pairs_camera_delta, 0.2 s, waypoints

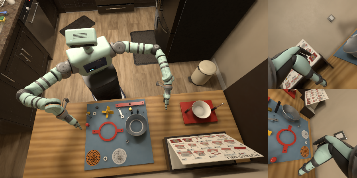R -378 227 916, -10 51 86, 80 55 -23, 60, tips 13 -11 103, 13 88 104, 5 37 62. L 235 119 1064, -4 89 45, 4 -44 89, 61, tips 13 10 103, 13 -89 104, 5 -37 62. Base. Camera 1207, -1 -43 -90

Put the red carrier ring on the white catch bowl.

R: position x=+0 y=+1 z=+0 grip=-1 thumb thumb_x=+0 thumb_y=+0 thumb_z=+0 index index_x=+0 index_y=+1 index_z=+0 middle middle_x=+0 middle_y=+0 middle_z=+0 | L: position x=+0 y=+1 z=+0 rotation rx=+0.0 ry=-0.1 rz=+0.0 grip=-1 thumb thumb_x=+0 thumb_y=+0 thumb_z=+0 index index_x=+0 index_y=+1 index_z=+0 middle middle_x=+0 middle_y=+1 middle_z=+0 | base forward=-23 left=-47 turn_left=-1.5
